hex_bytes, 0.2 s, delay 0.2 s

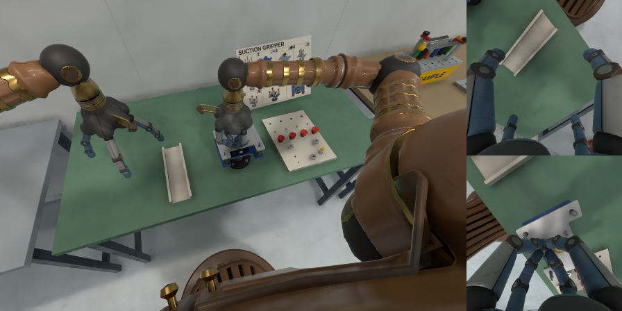R 0 594 461, 0 100 0, 81 0 59, 14, tips 0 -17 178, 17 1 178, -1 17 178, -16 0 178. L -353 526 390, 0 100 0, 30 0 -95, 195, tips 0 110 179, 110 0 179, 0 -110 179, -109 0 179. Camera 770, 0 83 55, 100 0 0

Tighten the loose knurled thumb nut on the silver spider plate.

7FF8008007EB80C379E90800800800800800800800800800800800800801800800800800800000800800800800800800800800800800800800
